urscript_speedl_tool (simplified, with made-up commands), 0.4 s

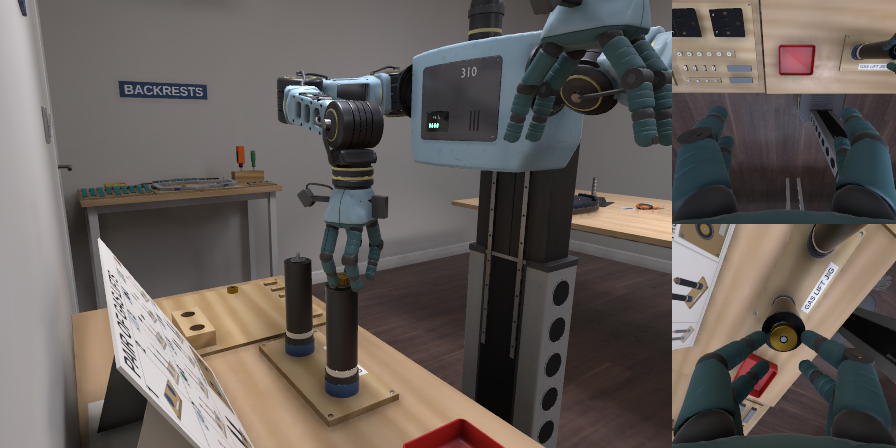R 24 217 641, 0 100 0, 46 0 89, 34, tips 18 -25 131, 19 25 131, -19 25 131, -19 -25 131. L 242 4 448, 0 100 0, -51 0 86, 112, tips 19 66 131, 19 -66 131, -19 -66 131, -19 66 131. Base. Camera 416, 0 21 98, 100 0 0

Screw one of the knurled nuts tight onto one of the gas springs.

right: speedl(in_tool([0.001, 0.014, 0.001, 0.00, 0.00, -0.76]), a=5)
right: rq_move(178)
right: set_thumb([0.000, 0.000, 0.000])
right: set_index([0.000, 0.000, 0.000])
right: set_middle([0.000, 0.000, 0.000])
right: set_ring([0.000, 0.000, 0.000])
left: speedl(in_tool([0.000, 0.000, 0.000, 0.00, 0.00, 0.00]), a=5)
left: rq_move(0)
left: set_thumb([0.000, 0.000, 0.000])
left: set_index([0.000, 0.000, 0.000])
left: set_middle([0.000, 0.000, 0.000])
left: set_ring([0.000, 0.000, 0.000])
set_base([0.000, 0.000, 0.000])
